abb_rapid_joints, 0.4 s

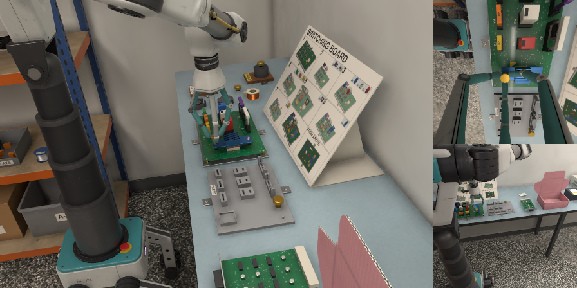R joints 85 41 -117 100 -100 61 -88, 442 -147 49, 0 1 -100, 87 -49 0, 19, tips 0 -16 198, 15 8 199, -14 8 199. Torso joints 486. Base. Camera 388 -1090 616, 5 84 -53, 99 -12 -9
MoveAbsJ [84.8,41.1,-116.9,99.9,-100.5,60.8,-88.4], vmax, fine, tool0;
g_MoveTo 19.5;
Set_thumb [0.0,-15.8,198.4];
Set_index [14.6,7.8,199.1];
Set_middle [-13.7,8.5,198.9];
Set_torso [486.3];
Set_base [0.0,0.0,0.0];

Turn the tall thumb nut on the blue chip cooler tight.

MoveAbsJ [81.6,42.1,-112.4,99.8,-102.6,63.9,-28.1], vmax, fine, tool0;
g_MoveTo 4.5;
Set_thumb [0.0,-4.6,195.0];
Set_index [-4.3,-0.5,192.1];
Set_middle [3.3,-0.8,192.0];
Set_base [0.0,-0.1,0.0];
